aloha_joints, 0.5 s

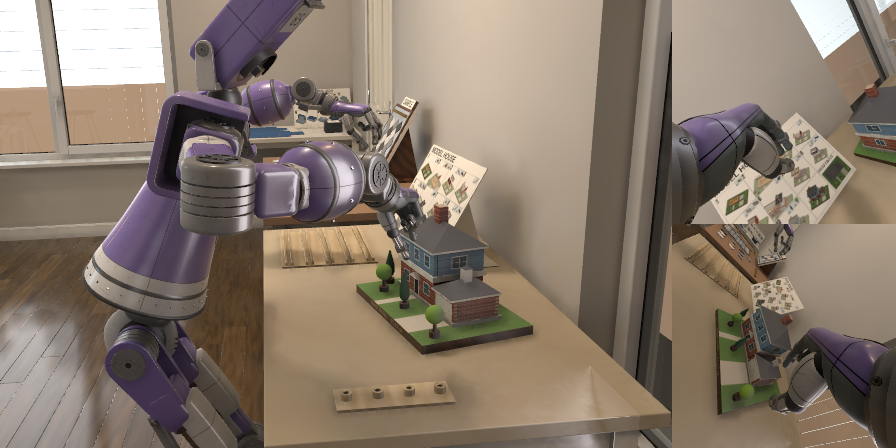R joints 95 90 -78 138 85 -33 -20, 399 -193 222, 37 9 -93, 41 88 25, 31, tips 15 15 124, 15 79 125, 6 43 74, -10 40 66. L joints 131 110 -95 117 106 -44 -18, 421 413 317, 40 -14 -91, -85 31 -42, 12, tips 14 -33 124, 23 -61 125, 6 -61 125, -10 -40 66. Torso joints 464. Base. Camera 150 -1354 592, 10 96 -27, 99 -11 -2
[2.283, 1.920, -1.652, 2.047, 1.855, -0.770, -0.308, 0.13, 0.014, -0.033, 0.124, 0.023, -0.061, 0.125, 0.006, -0.061, 0.125, -0.010, -0.040, 0.066, 1.651, 1.565, -1.364, 2.409, 1.481, -0.570, -0.344, 0.32, 0.015, 0.015, 0.124, 0.015, 0.079, 0.125, 0.006, 0.043, 0.074, -0.010, 0.040, 0.066, 0.464, 0.000, 0.000, 0.000]

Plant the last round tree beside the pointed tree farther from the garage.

[2.283, 1.919, -1.649, 2.048, 1.853, -0.772, -0.306, 0.13, 0.015, -0.033, 0.124, 0.023, -0.061, 0.125, 0.006, -0.060, 0.125, -0.010, -0.040, 0.066, 1.779, 1.853, -1.357, 2.233, 1.885, -0.580, -0.428, 0.32, 0.015, 0.015, 0.124, 0.015, 0.079, 0.125, 0.006, 0.043, 0.074, -0.010, 0.040, 0.066, 0.464, 0.000, 0.000, 0.000]
